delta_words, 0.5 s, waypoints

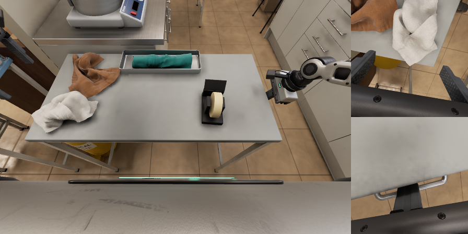R 364 505 355, -21 96 17, 0 -17 98, 0. L -410 281 268, 0 100 0, -1 0 -100, 110. Base. Head 0 62. Camera 1252, 0 88 47, 100 0 0

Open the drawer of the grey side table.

R left 1 down 11 ccw 1 B500500500 E501499
